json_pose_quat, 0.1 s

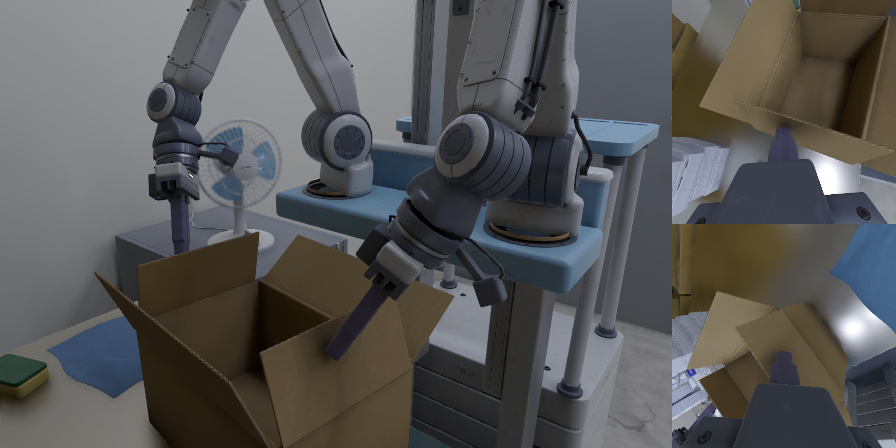R 615 -208 1007, 32 40 -86, -72 -49 -49, 0. L 651 122 1007, 27 -46 -85, -95 -29 -14, 0. Camera 1024 423 1308, -73 -60 -32, -63 77 0
{"right": {"position": [0.615, -0.208, 1.007], "rotation": [0.259, -0.861, 0.435, -0.054], "gripper": 0.000}, "left": {"position": [0.651, 0.122, 1.007], "rotation": [0.104, 0.762, -0.587, 0.254], "gripper": 0.000}}

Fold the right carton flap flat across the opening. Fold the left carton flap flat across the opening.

{"right": {"position": [0.621, -0.163, 0.995], "rotation": [0.264, -0.867, 0.419, -0.051]}, "left": {"position": [0.646, 0.080, 0.992], "rotation": [0.109, 0.751, -0.600, 0.252]}}
